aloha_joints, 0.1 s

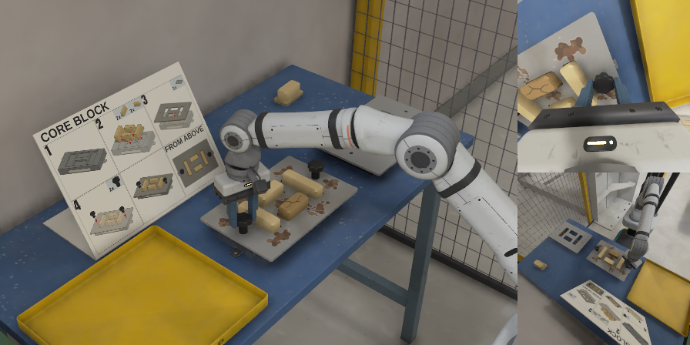R joints -12 42 65 0 73 34, 709 141 85, 1 0 -100, 37 93 1, 37. Torso joints 357. Base. Camera -79 1100 1124, 49 -64 -59, -79 -61 -1
[-0.215, 0.733, 1.131, 0.001, 1.267, 0.595, 0.33, 0.357, 0.000, 0.000, 0.000]

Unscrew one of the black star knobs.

[-0.219, 0.728, 1.139, -0.003, 1.271, 0.060, 0.00, 0.357, 0.000, 0.000, 0.000]
